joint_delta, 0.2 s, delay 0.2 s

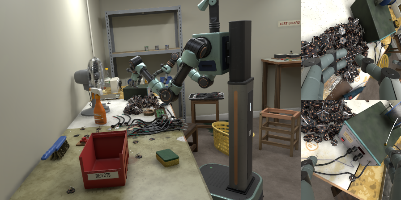R joints 24 3 108 27 -97 25, 604 -152 150, 51 42 -75, 86 -32 40, 126, tips 0 -73 145, 12 71 147, -12 71 147. L joints 27 7 108 38 -102 107, 587 148 174, 43 -51 -75, -14 -85 50, 15, tips 0 17 146, 12 -15 146, -12 -15 146. Torso joints 631. Base. Camera -593 1625 502, 57 -79 -23, -82 -57 -7

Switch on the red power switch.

R520450433486516292500t500500500i500500500m500500500 L558408409358523451501t500500500i500500500m500500500 B500500500
